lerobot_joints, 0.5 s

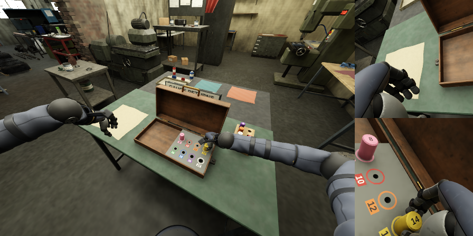R joints 64 48 -91 105 31 -55 71, 552 -177 77, 1 5 -100, 100 9 2, 23, tips 15 27 124, 24 65 126, 6 64 125, -10 43 56, -22 42 51. L joints 83 74 -81 123 61 -69 53, 501 302 274, 0 0 -100, -100 0 0, 34, tips 15 -22 124, 21 -72 125, 4 -71 125, -13 -73 122, -28 -74 109. Torso joints 821. Base. Head 0 42. Camera 134 0 680, 74 0 -67, 0 -100 0
{"right_j1.pos": 63.7, "right_j2.pos": 48.2, "right_j3.pos": -90.9, "right_j4.pos": 104.7, "right_j5.pos": 31.4, "right_j6.pos": -54.9, "right_j7.pos": 71.3, "right_grip.pos": 24, "right_thumb_x.pos": 15.1, "right_thumb_y.pos": 26.8, "right_thumb_z.pos": 124.2, "right_index_x.pos": 23.9, "right_index_y.pos": 65.1, "right_index_z.pos": 125.5, "right_middle_x.pos": 5.6, "right_middle_y.pos": 63.9, "right_middle_z.pos": 125.0, "right_ring_x.pos": -10.0, "right_ring_y.pos": 42.6, "right_ring_z.pos": 55.9, "right_little_x.pos": -21.9, "right_little_y.pos": 41.9, "right_little_z.pos": 51.0, "left_j1.pos": 83.0, "left_j2.pos": 74.3, "left_j3.pos": -80.7, "left_j4.pos": 123.4, "left_j5.pos": 60.9, "left_j6.pos": -69.5, "left_j7.pos": 53.3, "left_grip.pos": 36, "left_thumb_x.pos": 14.6, "left_thumb_y.pos": -22.4, "left_thumb_z.pos": 123.9, "left_index_x.pos": 21.0, "left_index_y.pos": -71.5, "left_index_z.pos": 125.0, "left_middle_x.pos": 3.9, "left_middle_y.pos": -71.4, "left_middle_z.pos": 125.4, "left_ring_x.pos": -12.5, "left_ring_y.pos": -72.7, "left_ring_z.pos": 121.6, "left_little_x.pos": -27.8, "left_little_y.pos": -74.4, "left_little_z.pos": 109.5, "t1.pos": 821.4, "forward.pos": 0.0, "left.pos": 0.0, "turn_left.pos": 0.0, "pan.pos": 0.1, "tilt.pos": 42.0}

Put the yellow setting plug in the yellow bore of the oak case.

{"right_j1.pos": 63.7, "right_j2.pos": 48.2, "right_j3.pos": -90.9, "right_j4.pos": 104.7, "right_j5.pos": 31.3, "right_j6.pos": -54.9, "right_j7.pos": 71.4, "right_grip.pos": 41, "right_thumb_x.pos": 15.0, "right_thumb_y.pos": 19.1, "right_thumb_z.pos": 124.2, "right_index_x.pos": 24.0, "right_index_y.pos": 74.1, "right_index_z.pos": 125.6, "right_middle_x.pos": 5.6, "right_middle_y.pos": 73.2, "right_middle_z.pos": 125.0, "right_ring_x.pos": -10.0, "right_ring_y.pos": 42.1, "right_ring_z.pos": 59.4, "right_little_x.pos": -21.4, "right_little_y.pos": 40.4, "right_little_z.pos": 53.6, "left_j1.pos": 83.0, "left_j2.pos": 74.4, "left_j3.pos": -80.7, "left_j4.pos": 123.4, "left_j5.pos": 60.9, "left_j6.pos": -69.5, "left_j7.pos": 53.3, "left_grip.pos": 36, "left_thumb_x.pos": 14.6, "left_thumb_y.pos": -22.6, "left_thumb_z.pos": 124.3, "left_index_x.pos": 20.9, "left_index_y.pos": -71.5, "left_index_z.pos": 125.0, "left_middle_x.pos": 3.9, "left_middle_y.pos": -71.1, "left_middle_z.pos": 124.9, "left_ring_x.pos": -12.6, "left_ring_y.pos": -72.9, "left_ring_z.pos": 121.6, "left_little_x.pos": -27.9, "left_little_y.pos": -74.0, "left_little_z.pos": 109.2, "t1.pos": 821.3, "forward.pos": 0.0, "left.pos": 0.0, "turn_left.pos": 0.0, "pan.pos": 0.3, "tilt.pos": 42.0}
